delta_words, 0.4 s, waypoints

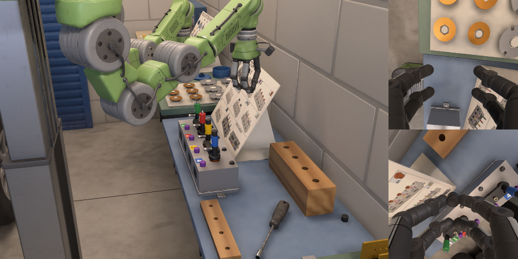R 152 411 1246, 1 100 0, -57 0 -82, 13, tips 19 -14 146, 18 15 146, -18 7 144, -18 -7 144. L -51 484 1682, 0 100 0, 96 0 27, 55, tips 18 36 147, 18 -36 146, -18 -36 147, -18 37 146. Base. Camera 682, -1 41 91, 100 2 0

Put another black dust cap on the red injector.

R left 121 down 51 away 58 tipaway 0 close 13t500507498i500490496m500499500r500501500 L right 0 close 1t500500499i500500500m500500500r500500500
